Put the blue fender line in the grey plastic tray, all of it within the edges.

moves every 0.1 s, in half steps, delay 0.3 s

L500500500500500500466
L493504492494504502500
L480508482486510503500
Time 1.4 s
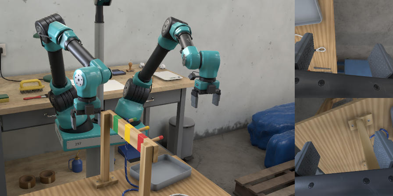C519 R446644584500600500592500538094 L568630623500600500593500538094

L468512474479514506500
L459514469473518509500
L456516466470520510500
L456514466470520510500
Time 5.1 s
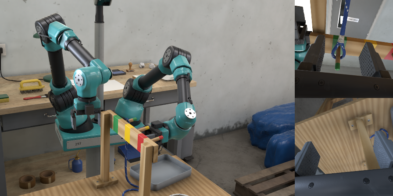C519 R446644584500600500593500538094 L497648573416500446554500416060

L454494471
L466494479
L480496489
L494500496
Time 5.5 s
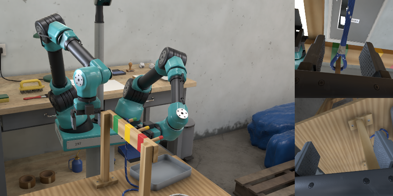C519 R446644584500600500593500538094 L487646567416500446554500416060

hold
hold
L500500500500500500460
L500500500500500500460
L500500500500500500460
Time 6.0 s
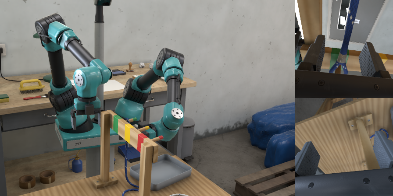C519 R446644584500600500593500538094 L484646565416500446554500416060

L500500500500500500460
L500500500500500500463
hold
hold
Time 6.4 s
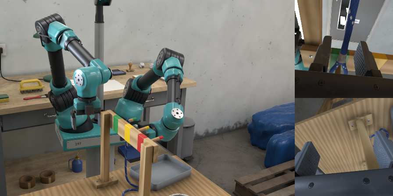C519 R446644584500600500593500538094 L484646565416500446554500416037

hold
hold
hold
L506488504
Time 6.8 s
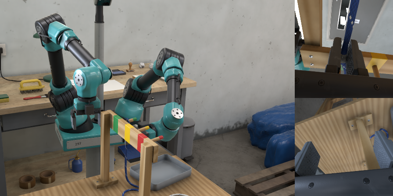C519 R446644584500600500593500538094 L484646565416500446554500416012

L515478509
L529478518
L543486526
L553488530
L554488532
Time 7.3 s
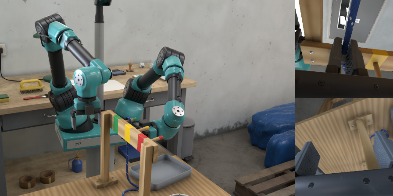C519 R446644584500600500593500538094 L485643566416500446554500416012

L551478531
L543466526
L529442518
L517422510501500497500
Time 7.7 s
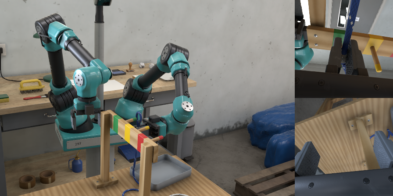C519 R446644584500600500593500538094 L495641572416500446554500416012

L505410502502500495500
L502406499504500494500
L499404498506500493500
L502404499505498491500
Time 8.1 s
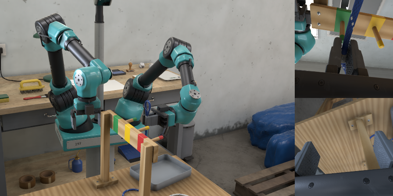C519 R446644584500600500593500538094 L502629577416501446554500416012

L502404499505498491500
L500404500505498491500
L502406499505500491500
L507406501505500491500
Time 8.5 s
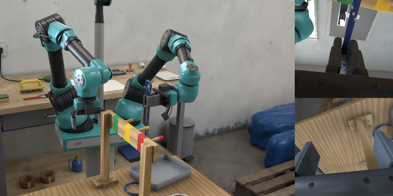C519 R446644584500600500593500538094 L503609577416508446554500416012

L512406504505500491500
L517406506505498491500
L525412507505498491500
L528422510505500491500
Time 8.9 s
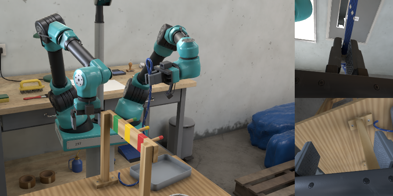C519 R446644584500600500593500538094 L503588577417516447554500416012

L530442509505500491500
L530460509505500491500
L532480509505500491500
L531494511505500491500
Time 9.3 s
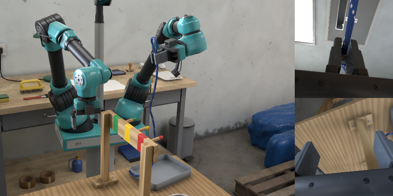C519 R446644584500600500593500538094 L509569579419524447555500416012

L531502511507498491500
L530502509505498491500
L525502509505500491500
L520504507506500493500
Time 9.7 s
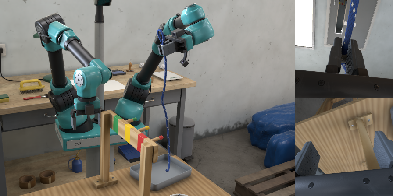C519 R446644584500600500593500538094 L515564581421531448555500416012

L512502504502500495500
L507502501501500497500
hold
hold
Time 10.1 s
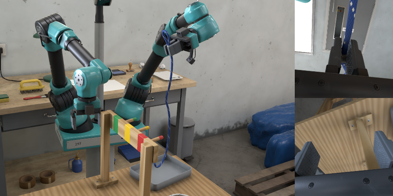C519 R446644584500600500593500538094 L521564584423538449555500417012

hold
hold
hold
hold
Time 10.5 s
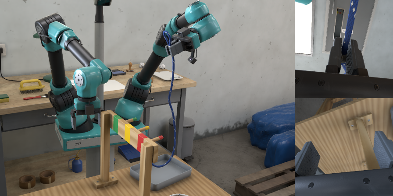C519 R446644584500600500593500538094 L522564584424540449555500417012

hold
hold
hold
hold
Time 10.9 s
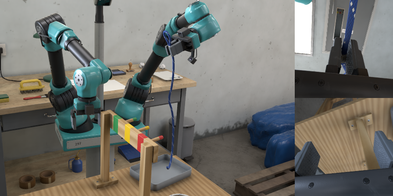C519 R446644584500600500593500538094 L522564584424540449555500417012

hold
hold
hold
hold
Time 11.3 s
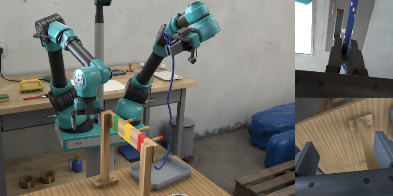C519 R446644584500600500593500538094 L522564584424540449555500417012

hold
hold
hold
hold
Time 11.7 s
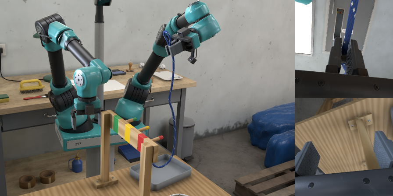C519 R446644584500600500593500538094 L522564584424540449555500417012

hold
L496514500
L491532499499498503500
L488552498498496505500
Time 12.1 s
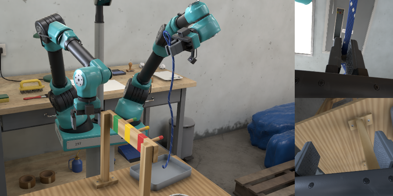C519 R446644584500600500593500538094 L522564584424540449555500417012

L487568499498496505500
L485580500497496503500
L484586498
L484586498498498501500
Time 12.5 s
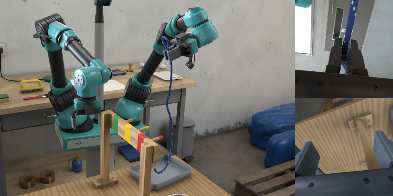C519 R446644584500600500593500538094 L520571583423537448556500417012

L483586496500500500500
L484584498501502497500
L486584497503502497500
L488582498504504494500
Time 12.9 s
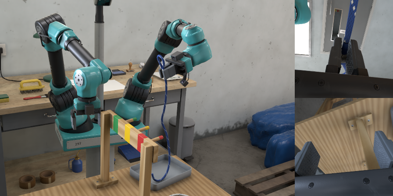C519 R446644584500600500593500538094 L516589583424535445558500419012

L490580497504504494500
L493580499505506491500
L496578500506506489500
L498576501506508489500
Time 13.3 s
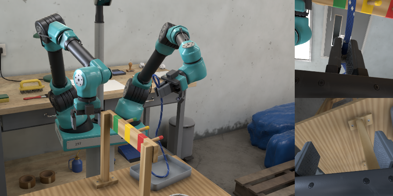C519 R446644584500600500593500538094 L513607582424537447557500418012

L499576503508508488500
L502574504507508486500
L502572504508508484500
L504574505508510484500
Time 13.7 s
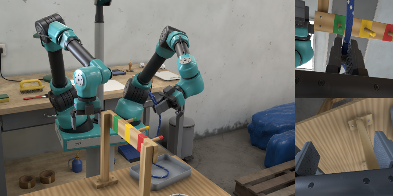C519 R446644584500600500593500538094 L512624582424545453553499415012

L506570509508510484500
L508570510508510482500
L508568510509510479500
L506568510509510479500
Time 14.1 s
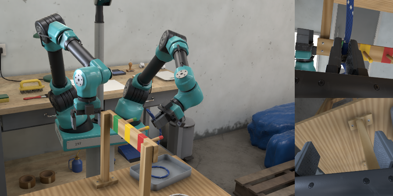C519 R446644584500600500593500538094 L512640583427555460547499412012

L507564512509510479500
L507564512508510477500
L506562515508508477500
L507560517508508477500
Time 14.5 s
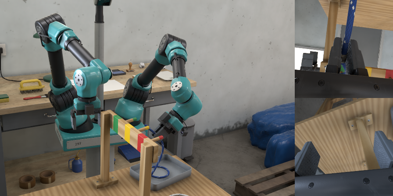C519 R446644584500600500593500538094 L514655585433568470540498408012

L509560516505510476500
L507558517505510476500
L508556519505508476500
L510554520505506476500
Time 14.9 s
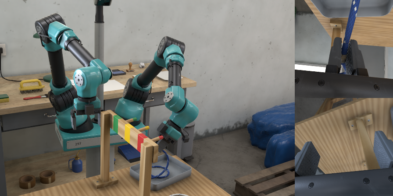C519 R446644584500600500593500538094 L516669588443579478533498406012

L512554519505506476500
L513550521505506476500
L513548521505506476500
L513542521502504480500
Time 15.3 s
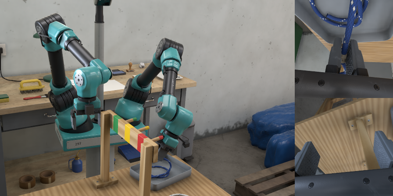C519 R446644584500600500593500538094 L518681592457589485527497404012

L513534516502502484500
L512524513501502487500
L508518510501500491500
L504510505500500496500
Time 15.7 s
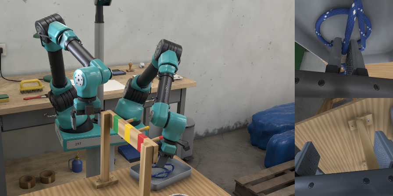C519 R446644584500600500593500538094 L521692596472595490522496403012

hold
L500500500
hold
L500500500500500500522
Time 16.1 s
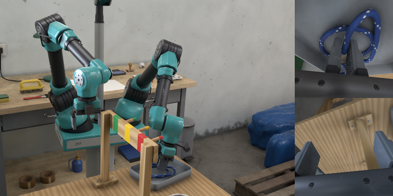C519 R446644584500600500593500538094 L523696598479597491521495402012

hold
hold
hold
hold
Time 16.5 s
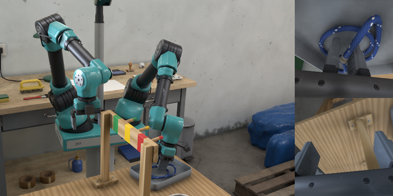C519 R446644584500600500593500538094 L523696598479597491521495402021

hold
hold
L503486501
L503468503
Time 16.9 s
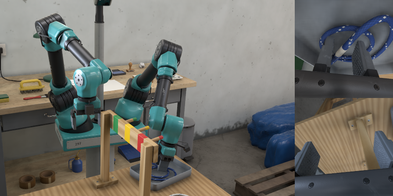C519 R446644584500600500593500538094 L523696598479597491521495402034

L505448502
L507434506
L503426518
L498426531
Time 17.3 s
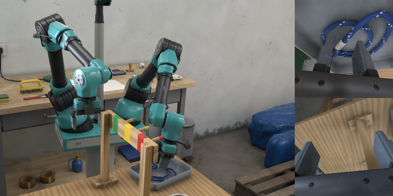C519 R446644584500600500593500538094 L523691599479597491521495402034

L491434551
L483440570
L480446577
L479448580
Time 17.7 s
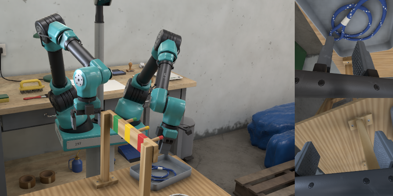C519 R446644584500600500593500538094 L523676604479597491521495402034

L481454575
L483462563
L487472547
L490480534
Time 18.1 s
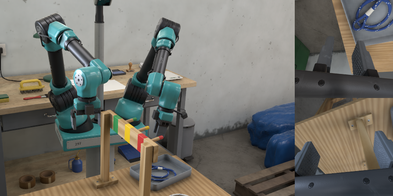C519 R446644584500600500593500538094 L519664621479597490521495402034

L495490519
hold
hold
hold
